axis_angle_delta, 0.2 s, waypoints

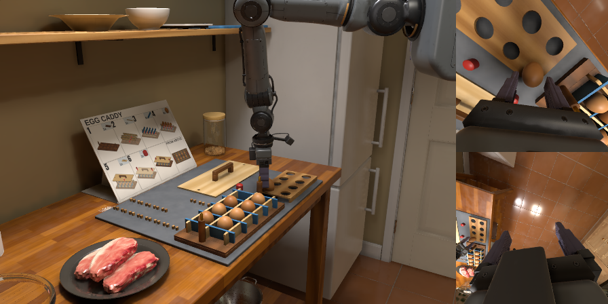R 390 -29 443, 0 0 -100, 0 -100 0, 94. L 163 541 59, 1 -5 -100, -100 -2 -1, 54. Base. Camera -1097 579 559, 95 6 -30, 6 -100 -1

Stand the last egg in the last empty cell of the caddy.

right position: 0.0 0.0 0.0
left position: 0.0 0.0 0.0; rotation: 0.57 -0.54 0.61 0.2; gripper: 3.6
base: 0.0 0.0 0.0
